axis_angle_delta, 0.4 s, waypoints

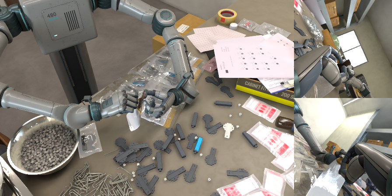R 587 99 876, 25 79 -57, 16 54 82, 0, tips 17 40 104, 20 51 102, 7 32 70, -8 29 64, -17 31 56. L 600 103 918, -44 -81 39, -88 48 1, 0, tips 18 -35 104, 19 -60 105, 7 -33 70, -8 -29 64, -17 -31 57. Camera 1129 -127 1562, -60 29 -74, 48 88 -5

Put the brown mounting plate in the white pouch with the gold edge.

right position: 0.1 0.0 -0.1; thumb: 0.3 1.3 -0.8; index: 0.3 -1.0 -0.8; middle: 0.0 0.0 0.0; ring: -0.1 0.0 -0.2; little: 0.0 0.0 0.1
left position: 0.0 0.1 -0.3; rotation: 0.32 0.82 -0.48 0.2; thumb: 0.1 -1.1 -0.7; index: 0.2 1.2 -0.8; middle: 0.0 0.0 0.1; ring: -0.1 0.0 -0.1; little: 0.1 0.0 0.0
